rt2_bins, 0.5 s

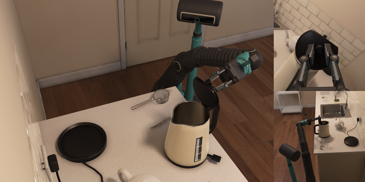R 540 356 1188, 92 -38 8, -35 -72 60, 24. Camera 1349 449 1824, -69 -31 -65, -40 91 -1

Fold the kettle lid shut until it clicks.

0 154 111 127 170 160 165 207
